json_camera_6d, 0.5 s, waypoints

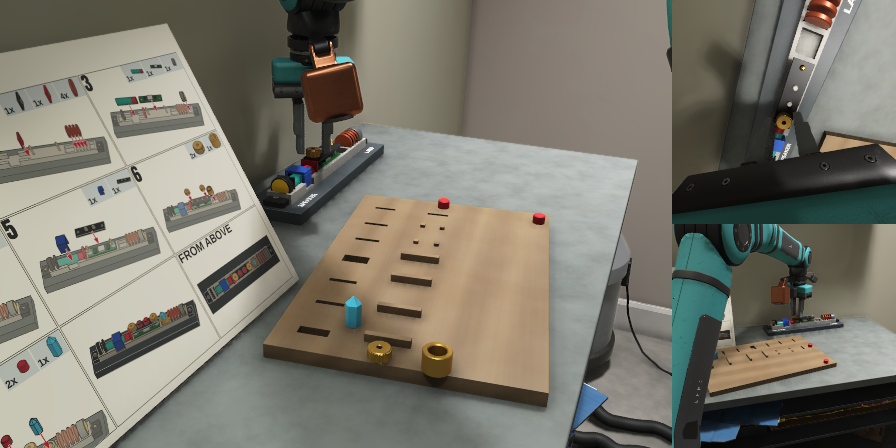R -33 -115 980, -1 92 40, 99 -5 14, 26. Camera 358, 1 -92 -40
{"arm": {"position": [-0.033, -0.115, 0.980], "rotation": [-0.151, -0.400, 0.904, 0.988, -0.051, 0.143], "gripper": 0.026}}

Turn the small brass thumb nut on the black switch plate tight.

{"arm": {"position": [-0.034, -0.116, 0.980], "rotation": [-0.272, -0.393, 0.879, 0.962, -0.105, 0.251], "gripper": 0.016}}
